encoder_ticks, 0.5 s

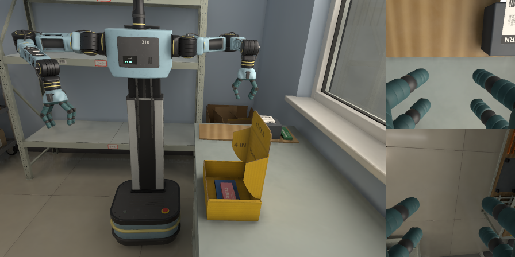R joints 110 83 -125 127 81 -63 -46, 398 -289 929, 18 14 -97, -3 99 14, 64, tips 19 -40 131, 19 40 131, -19 40 131, -19 -40 131. L joints 85 124 -83 125 93 -91 -95, 241 504 1010, -1 1 -100, 10 99 1, 44, tips 19 30 131, 19 -30 131, -19 -30 131, -19 30 131. Torso joints 723. Base. Camera 1418 169 1331, -92 8 -38, 7 100 3
3304,2996,624,3495,2973,1326,1521,64,19,-40,131,19,40,131,-19,40,131,-19,-40,131,3014,3464,1100,3472,3110,1015,967,44,19,30,131,19,-30,131,-19,-30,131,-19,30,131,723,0,0,2048

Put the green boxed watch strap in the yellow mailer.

3304,2995,624,3494,2974,1325,1522,64,19,-40,131,19,40,131,-19,40,131,-19,-40,131,3014,3464,1100,3472,3110,1015,966,45,19,30,131,19,-30,131,-19,-30,131,-19,31,131,723,-18,13,2017
